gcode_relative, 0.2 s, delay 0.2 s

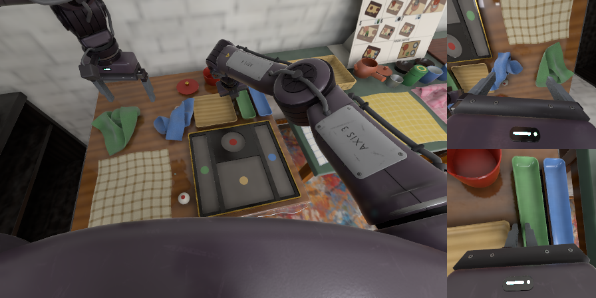R 717 -49 722, 43 -18 -88, 14 -95 27, 14. L 506 267 912, 0 0 -100, 0 100 0, 110. Base. Head 0 60. Camera 123 2 1279, 50 0 -87, 0 -100 0

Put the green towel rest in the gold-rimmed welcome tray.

T1 G91 G1 X0.0 Y0.0 Z0.0 A-0.1 B0.1 C0.0 S11.2
